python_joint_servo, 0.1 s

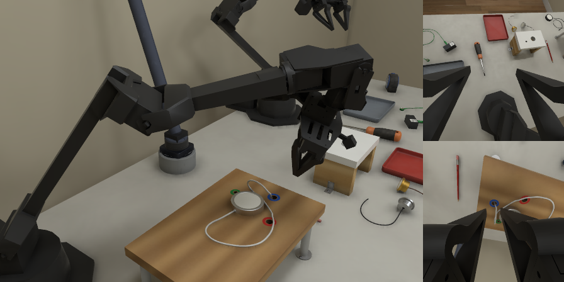R joints 41 37 42 13 115 -150, 386 -127 197, -32 -1 -95, 25 -97 -7, 20. L joints -60 -47 118 39 103 115, 224 502 314, 55 -28 -79, -31 -94 11, 66. Camera 588 -669 540, -51 72 -47, 82 58 0
right.servo_j([0.722, 0.644, 0.735, 0.227, 2.010, -2.610])
right.gripper.move(0.020)
left.servo_j([-1.040, -0.824, 2.060, 0.682, 1.796, 2.016])
left.gripper.move(0.066)

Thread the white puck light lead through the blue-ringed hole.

right.servo_j([0.769, 0.481, 0.910, 0.115, 1.837, -2.623])
